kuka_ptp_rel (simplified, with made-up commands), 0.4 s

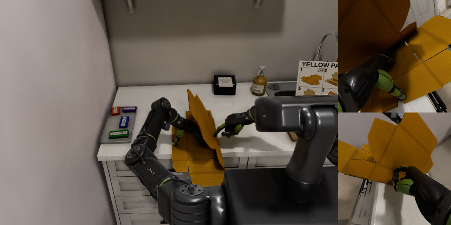R joints 67 20 -60 78 83 -62 -25, 557 22 969, 5 16 -99, 33 93 17, 0, tips 33 78 95, 29 110 121, 5 40 64, -10 38 59, -22 38 54. L joints 68 31 -55 54 98 -85 -74, 578 198 925, 1 -3 -100, 0 100 -3, 96, tips 15 12 123, 21 -106 124, 4 -107 125, -13 -107 122, -28 -104 102. Torso joints 429. Base. Camera -368 249 1744, 82 2 -56, 0 -100 -4

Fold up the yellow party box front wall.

R: PTP_REL {A1 0.61, A2 -3.02, A3 -3.07, A4 -3.12, A5 -1.12, A6 1.46, A7 1.07}
R: SET_index({index_x -0.9, index_y 1.1, index_z 0.2})
L: PTP_REL {A1 0.09, A2 -0.03, A3 0.05, A4 -0.13, A5 -0.04, A6 0.04, A7 -0.17}
